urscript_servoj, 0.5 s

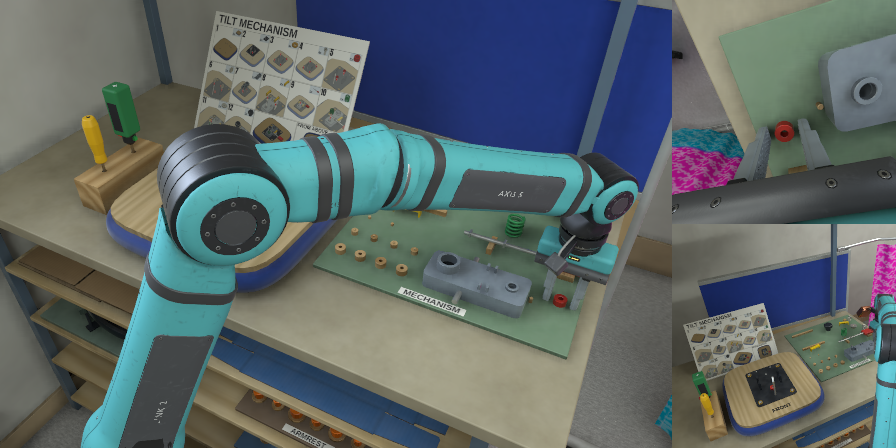R joints 83 19 90 0 71 -39, 159 -763 26, 0 0 -100, 70 72 0, 34. Base. Camera -415 -235 739, 76 -18 -63, -25 -97 -1
servoj([1.4443, 0.3246, 1.5787, 0.0039, 1.2354, -0.6721])
rq_move(176)
set_base([0.000, 0.000, 0.0000])

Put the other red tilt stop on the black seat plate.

servoj([1.4436, 0.3252, 1.5750, 0.0020, 1.2412, -0.6710])
rq_move(215)
set_base([0.000, 0.000, 0.0006])
